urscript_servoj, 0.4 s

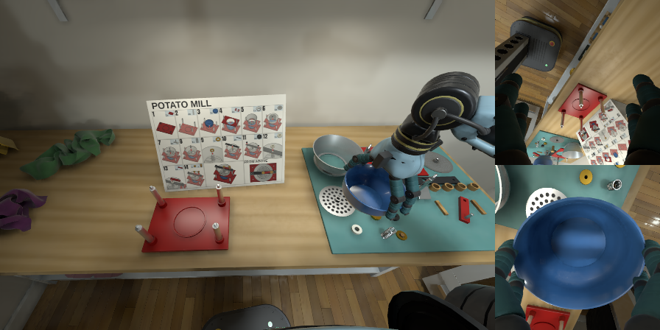R joints 108 93 -96 132 -83 100 30, 334 -347 1037, 0 -2 -100, -99 -16 1, 112, tips 19 -67 129, 19 72 127, -19 71 128, -19 -68 128. L joints 93 116 -59 113 -63 116 28, 248 472 1162, 8 -22 -97, 93 36 0, 112, tips 19 66 131, 19 -66 131, -19 -66 131, -19 66 131. Torso joints 716. Base. Camera 128 -13 1413, 64 -11 -76, -16 -99 0
servoj([1.8803, 1.6223, -1.6764, 2.2976, -1.4569, 1.7451, 0.5281]) # right
rq_move(0) # right
set_thumb([0.019, -0.067, 0.129]) # right
set_index([0.019, 0.072, 0.127]) # right
set_middle([-0.019, 0.071, 0.128]) # right
set_ring([-0.019, -0.068, 0.128]) # right
servoj([1.6242, 2.0251, -1.0332, 1.9679, -1.0974, 2.0162, 0.4905]) # left
rq_move(0) # left
set_thumb([0.019, 0.066, 0.131]) # left
set_index([0.019, -0.066, 0.131]) # left
set_middle([-0.019, -0.066, 0.131]) # left
set_ring([-0.019, 0.066, 0.131]) # left
set_torso([0.716])
set_base([0.000, 0.000, 0.0000])

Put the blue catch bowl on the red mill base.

servoj([1.8424, 1.1443, -1.6552, 2.2933, -1.3830, 1.6234, 0.5853]) # right
rq_move(9) # right
set_thumb([0.019, -0.034, 0.134]) # right
set_index([0.020, 0.022, 0.133]) # right
set_middle([-0.018, 0.022, 0.134]) # right
set_ring([-0.018, -0.021, 0.133]) # right
servoj([1.6243, 2.0248, -1.0329, 1.9654, -1.0966, 2.0174, 0.4893]) # left
